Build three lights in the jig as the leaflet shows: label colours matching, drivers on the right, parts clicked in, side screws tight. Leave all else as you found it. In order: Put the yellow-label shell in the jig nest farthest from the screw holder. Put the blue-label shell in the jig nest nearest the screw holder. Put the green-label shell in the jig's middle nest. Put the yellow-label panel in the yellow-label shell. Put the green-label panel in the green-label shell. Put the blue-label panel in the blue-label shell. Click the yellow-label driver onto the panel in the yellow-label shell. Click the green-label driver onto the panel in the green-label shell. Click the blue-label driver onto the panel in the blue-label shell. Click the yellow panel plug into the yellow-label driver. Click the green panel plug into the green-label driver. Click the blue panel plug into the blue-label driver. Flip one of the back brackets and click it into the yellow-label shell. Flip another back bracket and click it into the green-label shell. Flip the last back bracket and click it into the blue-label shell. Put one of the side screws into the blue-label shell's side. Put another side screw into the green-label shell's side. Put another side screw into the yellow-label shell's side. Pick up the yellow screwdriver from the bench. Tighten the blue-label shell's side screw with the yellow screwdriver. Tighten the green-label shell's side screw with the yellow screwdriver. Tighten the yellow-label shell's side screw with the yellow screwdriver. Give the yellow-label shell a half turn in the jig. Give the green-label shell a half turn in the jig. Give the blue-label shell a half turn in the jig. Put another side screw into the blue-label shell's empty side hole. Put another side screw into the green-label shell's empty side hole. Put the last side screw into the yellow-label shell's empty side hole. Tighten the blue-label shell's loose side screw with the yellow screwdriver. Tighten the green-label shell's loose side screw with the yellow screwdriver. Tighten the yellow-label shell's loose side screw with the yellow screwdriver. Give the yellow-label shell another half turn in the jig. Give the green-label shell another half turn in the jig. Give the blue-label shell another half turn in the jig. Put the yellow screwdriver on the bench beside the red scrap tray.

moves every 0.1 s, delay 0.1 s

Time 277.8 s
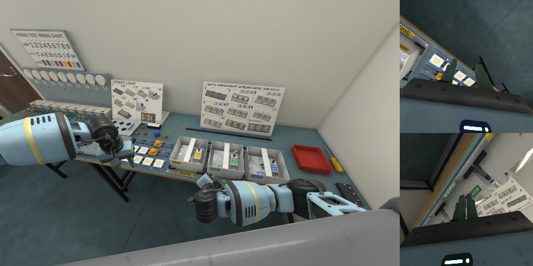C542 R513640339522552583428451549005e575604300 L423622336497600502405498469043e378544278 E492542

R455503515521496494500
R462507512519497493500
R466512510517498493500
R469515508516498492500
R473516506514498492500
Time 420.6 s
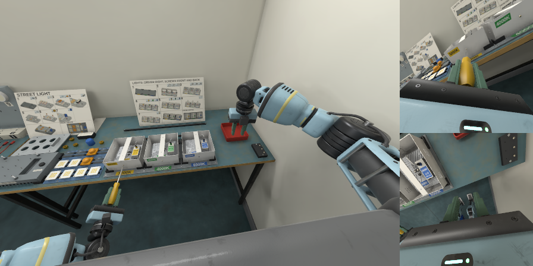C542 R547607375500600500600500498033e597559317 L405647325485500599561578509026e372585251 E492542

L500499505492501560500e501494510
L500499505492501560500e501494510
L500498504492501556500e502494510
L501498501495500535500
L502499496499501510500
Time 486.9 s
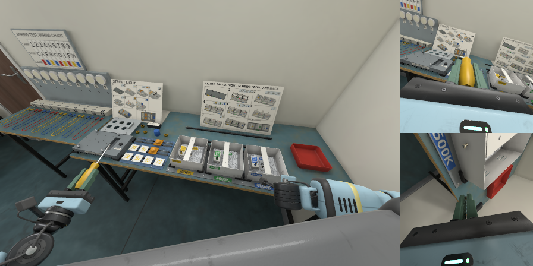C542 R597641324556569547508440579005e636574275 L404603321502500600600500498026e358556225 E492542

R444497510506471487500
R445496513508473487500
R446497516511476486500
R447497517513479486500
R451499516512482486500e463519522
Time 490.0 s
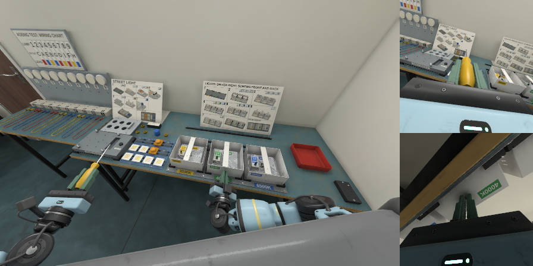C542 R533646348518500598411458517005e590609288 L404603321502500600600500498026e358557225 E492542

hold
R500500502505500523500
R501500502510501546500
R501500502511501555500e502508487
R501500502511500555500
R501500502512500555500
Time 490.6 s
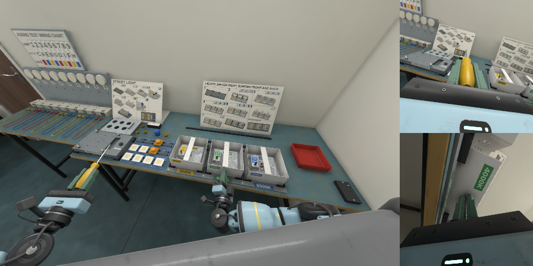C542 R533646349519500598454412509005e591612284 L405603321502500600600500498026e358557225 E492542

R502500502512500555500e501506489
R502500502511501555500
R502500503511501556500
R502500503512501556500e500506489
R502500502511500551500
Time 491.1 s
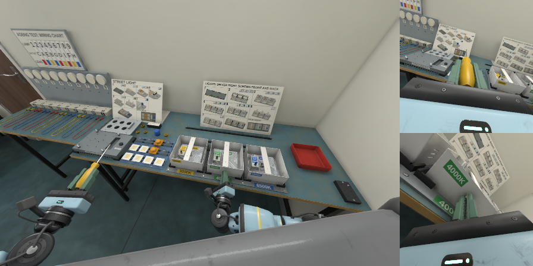C542 R533647349518500598552415490005e591616277 L404603321502500600600500498026e358557226 E492542

R502500500507500532500
R501500498503501513500
R501500497
hold
hold
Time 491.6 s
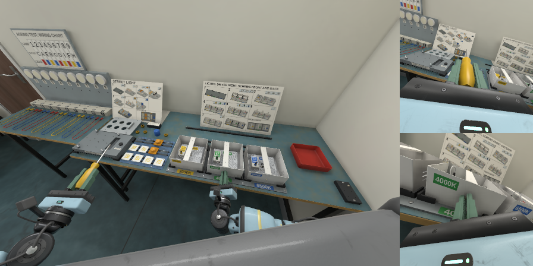C542 R532647348518500598580443485005e591618274 L404603321502500600600500498026e358557225 E492542

hold
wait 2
R502500501
R502500503500500500510
R502500503500500500508
hold
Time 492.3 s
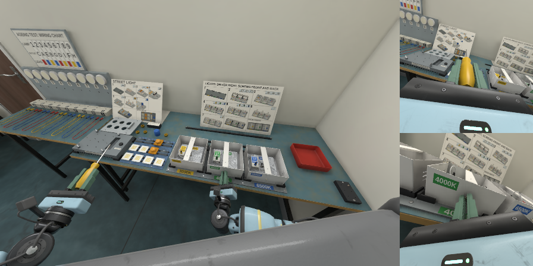C542 R533647348518500598580443485013e591618274 L405603321502500600600500498026e358557225 E492542

R501500501
R501500499
R499500491
R498500481499501498500
R503502472496501492500
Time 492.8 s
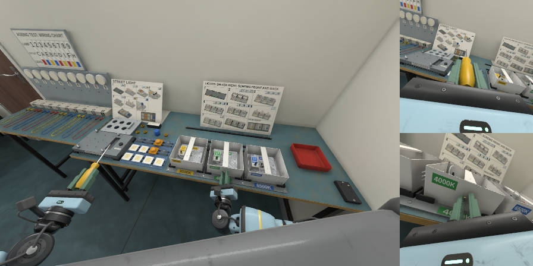C542 R533647347518500598580443485013e591618273 L405603321502500600600500498026e358557225 E492542

R512504469492501487503e515498490
R526507469488502490500e526493488
R539510470486504496500e535489484
R545512470485504499500e538486482
R546512470485504499500e538483483
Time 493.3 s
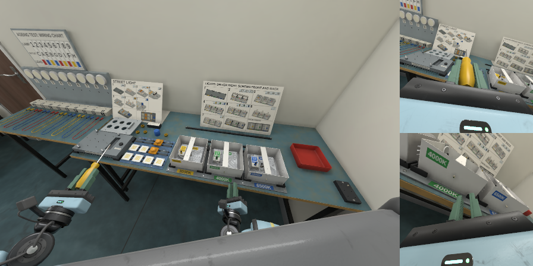C542 R543650331523514596571430493016e602616266 L404603321502500600600500498026e358557225 E492542

R546510471485505499500
R547509473485505499500
R549505478485506499500
R551500483485508499500e534468495
R552494489485509498500e532464500
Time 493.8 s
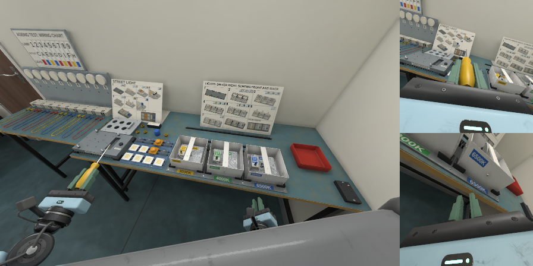C542 R569655316531540586570429508016e622604258 L405603321502500600600500498026e358557225 E492542

R553490495485510498500e530461502
R554488499486511498500e526460502
R554487500487513498500e522460503
R553486501488515498500e518461504
R553486503489517498500
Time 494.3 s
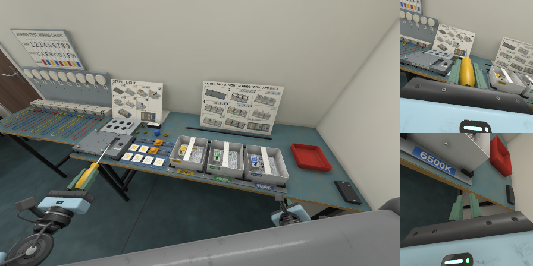C542 R598650313548559565569429513016e638583258 L404602321502500600600500498026e358556225 E492542

R553487504490519499500
R553488504491521501500
R552490506493525503500
R552492507495528504500
R551494508497531507500
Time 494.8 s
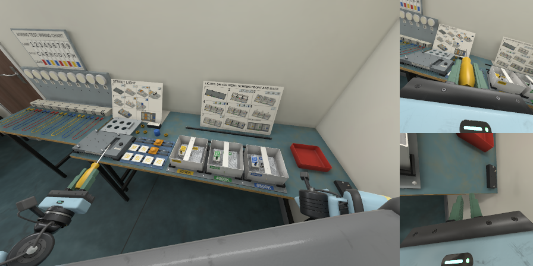C542 R627643316566568531572431498016e644565260 L404603321502500600600500498026e358557225 E492542

R550496508500534509500
R549499510503538512500
R546502512507540514500
R542504514510541516500
R540506515513542516500
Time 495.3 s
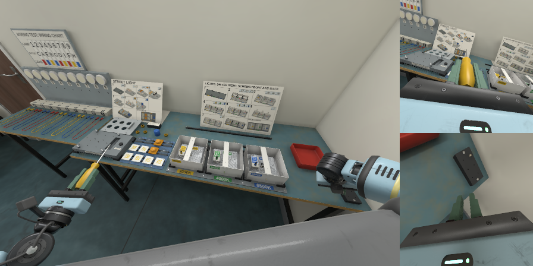C542 R654642321558581490567446449016e644561262 L404603321502500600600500498026e358557225 E492542

R536507515515542517500
R533506514516541516500
R531506514518540516500
R528506515519539515500
R524505513516533512500
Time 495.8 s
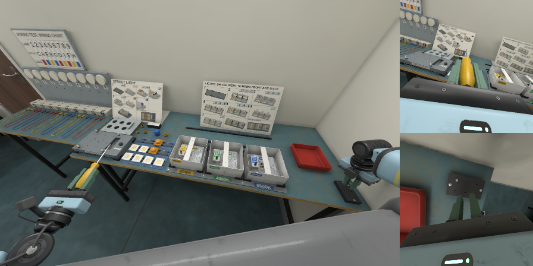C542 R673645329517597485517482403016e641568267 L404603321502500600600500498026e358557225 E492542

R518504509511524509500
R510502505506513505500
R504501502
hold
hold
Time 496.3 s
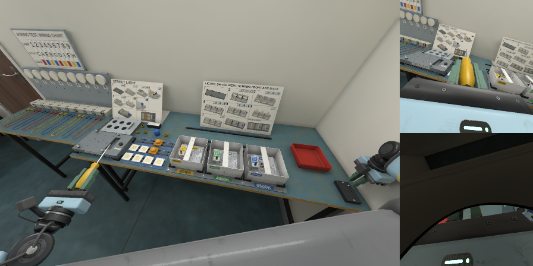C542 R681646334499600500480500402016e637572273 L404603321502500600600500498026e358557225 E492542

R500500500500500499500
hold
hold
hold
R500509499
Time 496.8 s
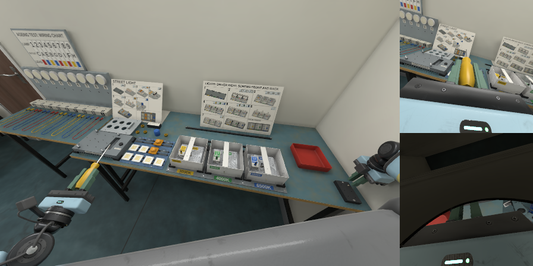C542 R681646334500600500481500402016e638572273 L404603321502500600600500498026e358557225 E492542

R500517498
R499517499500499501500
R500511500
R500506500500500500500
hold
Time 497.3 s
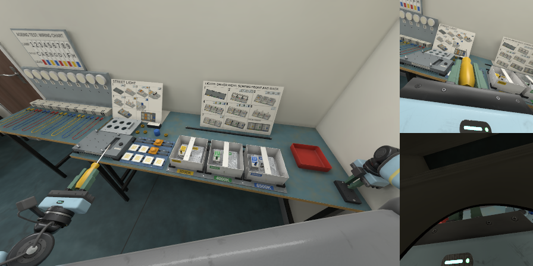C542 R681653333499600500481500402016e635575275 L404603321502500600600500498026e358557225 E492542

hold
R500500500500500500484
hold
hold
hold
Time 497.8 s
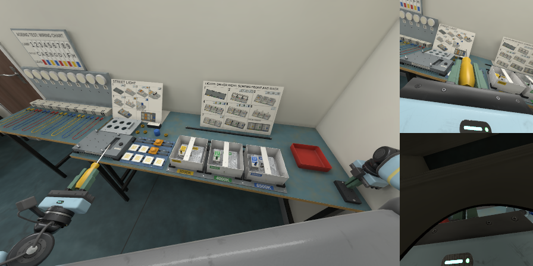C542 R681653333500600500481500402005e635576276 L404603321502500600600500498026e358557225 E492542

hold
hold
R500492500
R500484500
R500481500
R497484500499498501500e507488494
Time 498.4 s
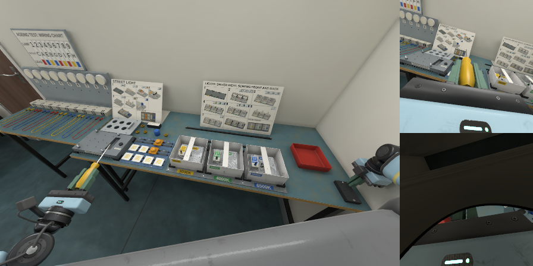C542 R681649333500600500481500402005e636574274 L404603321502500600600500498026e358557225 E492542

R483490498496490501500e508490492
R467496496492481502500e506494491
R454498495489473504500
R447499494487468505500
R444498494487466505500
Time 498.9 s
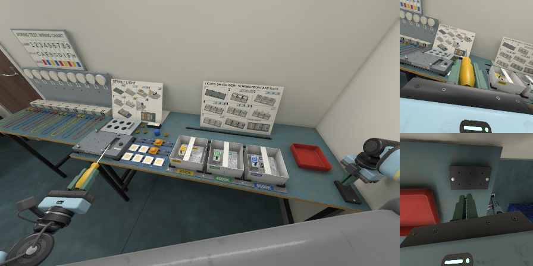C542 R665645332498599487513487402005e640570269 L404603321502500600600500498026e358557225 E492542

R444498494487466504500
R445498494487466504500
R446498495488466504500
R447498495490464504500
R448498495491463503500
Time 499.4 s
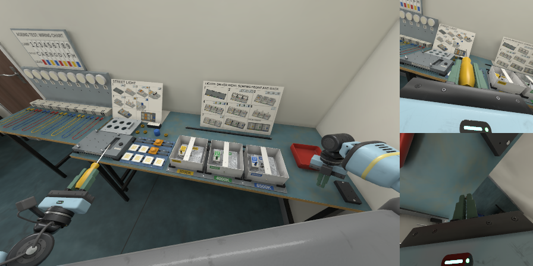C542 R633644328509593465574470440005e637574273 L404603321502500600600500498026e358557225 E492542

R448497495494461502500
R448497495496460502500
R448498496498459502500
R448499497499459502500e490508511
R447499498501460502500
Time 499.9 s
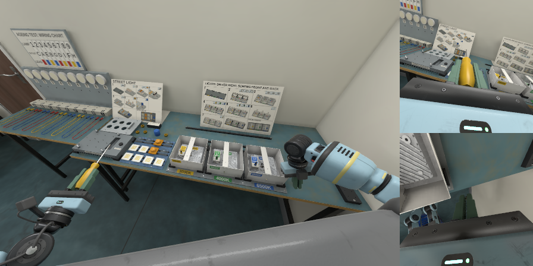C542 R605643326532591474595470510005e632579278 L404603321502500600600500498026e358557225 E492542

R446499500502461501500
R446501501504462501500
R446502502505463501500
R445502503505465500500
R444503502505467499500
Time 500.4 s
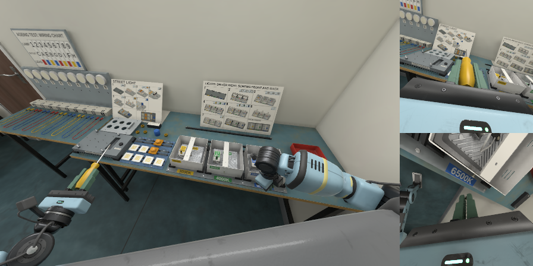C542 R575643326538592507566468568005e622587286 L404603321502500600600500498026e358557225 E492542

R444505502506469499500
R444506501506470498500
R444507500506471497500
R444508499507473495500e463512518
R445509499507474494500e460511518
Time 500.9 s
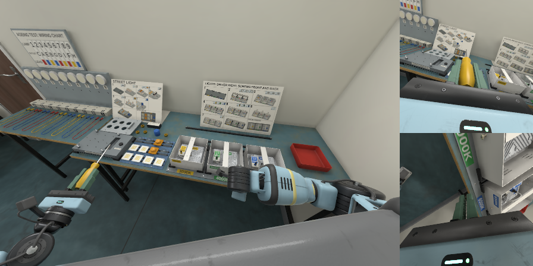C542 R544647327531588537518457588005e604596295 L404603321502500600600500498026e358557225 E492542

R445509499508475492500e456511516
R446511499509477490500e452511514
R446511500510478489500e448508513
R447511503511478486500
R448508508514479483500
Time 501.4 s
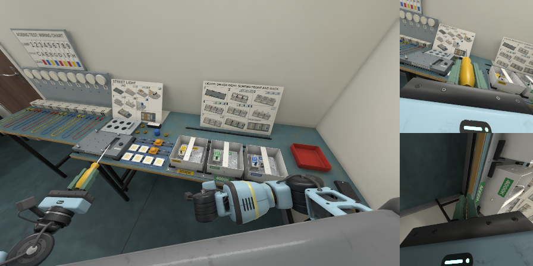C542 R518652326526575561475445579005e583600301 L405603321502500600600500498026e358557225 E492542

R454504514516482482500
R461500518517485481500
R467497523518488480500
R470494526519489480500
R473492528519490480500
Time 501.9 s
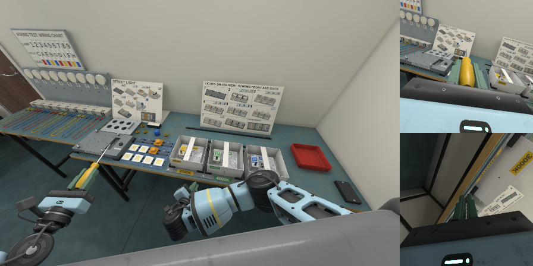C542 R495652336526540588434442547005e553600303 L404603321502500600600500498026e358557225 E492542

R475490529520491480500
R478490527519492482500
R482492522515493485500e479506483
R490496513509496491500e491508487
hold
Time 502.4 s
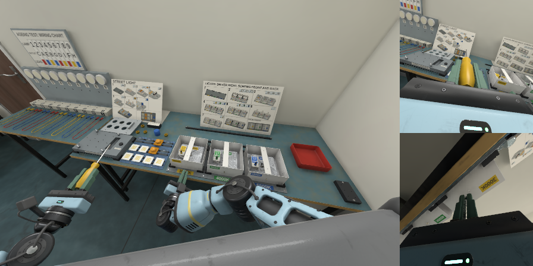C542 R483646351519500598411457517005e533600296 L404603321502500600600500498026e358557226 E492542

hold
hold
R501501501
hold
hold
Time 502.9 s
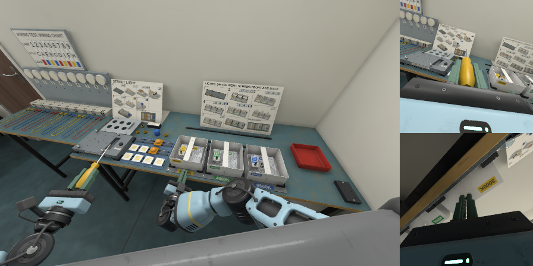C542 R483647351519500598411457517005e534600296 L404603321502500600600500498026e358557225 E492542

hold
R500499511500500499500
R501498520e502502500
R501498517499500499500
R502501508
R501500505500500500500
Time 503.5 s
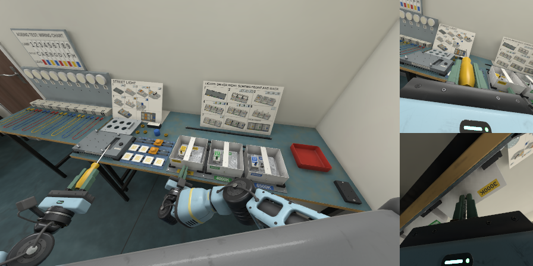C542 R483646356519500598411458517005e534600296 L405603321502500600600500498026e358557225 E492542

R500500504
R500500504
R501500504
R501500504
R501501504
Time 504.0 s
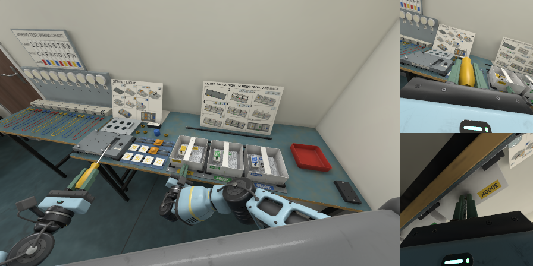C542 R483646358519500598411458517005e534600296 L404603321502500600600500498026e358557225 E492542

hold
hold
hold
R501501503504500523500
R501500502509501546500
